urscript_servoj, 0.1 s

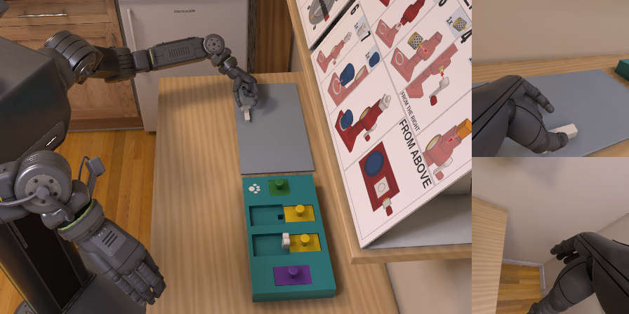R joints 140 40 -119 100 97 -68 56, 544 -164 414, 0 0 -100, 100 0 0, 81, tips 13 -10 103, 18 89 104, 3 90 105, -11 90 102, -24 88 86. L joints -26 41 51 77 95 -64 -9, 336 593 52, 38 -59 -71, -84 -54 0, 20, tips 12 -17 105, 12 -62 105, 6 -37 62, -8 -34 56, -18 -33 50. Torso joints 805. Base. Camera 857 -400 1093, -32 57 -76, 87 49 0
servoj([2.4462, 0.6965, -2.0789, 1.7443, 1.6921, -1.1910, 0.9794]) # right
rq_move(0) # right
set_thumb([0.013, -0.010, 0.103]) # right
set_index([0.018, 0.089, 0.104]) # right
set_middle([0.003, 0.090, 0.105]) # right
set_ring([-0.011, 0.090, 0.102]) # right
set_little([-0.024, 0.088, 0.086]) # right
servoj([-0.4456, 0.7108, 0.8896, 1.3499, 1.6555, -1.1130, -0.1567]) # left
rq_move(193) # left
set_thumb([0.012, -0.017, 0.105]) # left
set_index([0.012, -0.062, 0.105]) # left
set_middle([0.006, -0.037, 0.062]) # left
set_ring([-0.008, -0.034, 0.056]) # left
set_little([-0.018, -0.033, 0.050]) # left
set_torso([0.805])
set_base([0.000, 0.000, 0.0000])

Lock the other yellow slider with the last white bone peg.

servoj([-0.4457, 0.7086, 0.8903, 1.3476, 1.6530, -1.1089, -0.1552]) # left
set_thumb([0.013, -0.017, 0.105]) # left
set_ring([-0.009, -0.034, 0.056]) # left
set_little([-0.017, -0.033, 0.050]) # left
set_base([0.000, 0.000, -0.0002])
